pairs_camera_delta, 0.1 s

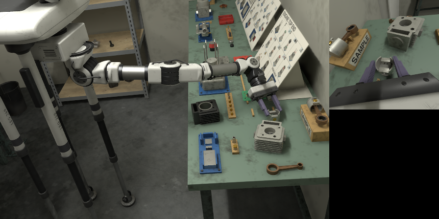R 448 7 1383, 34 88 -33, -94 30 -17, 48. Base. Camera 912, -15 -81 -57

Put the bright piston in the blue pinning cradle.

position x=-1 y=-5 z=-3 rotation rx=+0.0 ry=+0.0 rz=+0.0 grip=-10 | base forward=+0 left=+0 turn_left=+0.0
